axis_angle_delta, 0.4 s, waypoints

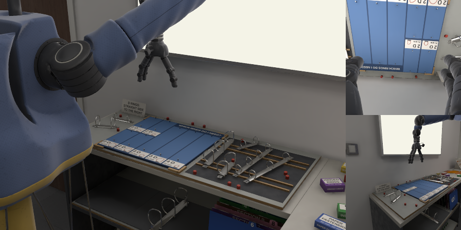R 692 -61 1074, 0 0 -100, 0 100 0, 152, tips 0 -89 177, 15 88 179, -15 88 179. Base. Camera -735 -1113 1599, 77 52 -36, 56 -83 -1

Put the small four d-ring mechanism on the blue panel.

position: -0.1 -3.7 -1.4; rotation: 0.16 0.14 -0.98 0.5; gripper: 12.1; thumb: 0.0 1.4 -0.1; index: 0.0 -2.0 -0.1; middle: 0.0 -2.0 -0.1
base: 0.0 0.0 0.0
